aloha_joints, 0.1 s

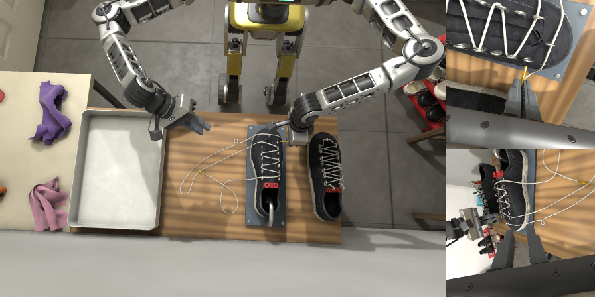R joints 78 65 -63 99 -62 68 22, 484 -206 1062, 24 71 -66, 25 -71 -66, 20. L joints 106 25 -109 98 -89 73 -17, 482 74 944, 21 0 -98, -98 0 -21, 3. Torso joints 386. Base. Camera 687 -129 1866, -18 -2 -98, -5 100 -1
[1.852, 0.431, -1.901, 1.709, -1.553, 1.266, -0.302, 0.03, 1.365, 1.137, -1.105, 1.729, -1.084, 1.194, 0.388, 0.18, 0.386, 0.000, 0.000, 0.000]

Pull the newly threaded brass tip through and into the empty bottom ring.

[1.849, 0.424, -1.901, 1.703, -1.554, 1.266, -0.300, 0.00, 1.365, 1.136, -1.105, 1.728, -1.084, 1.194, 0.388, 0.18, 0.386, 0.000, 0.000, 0.000]
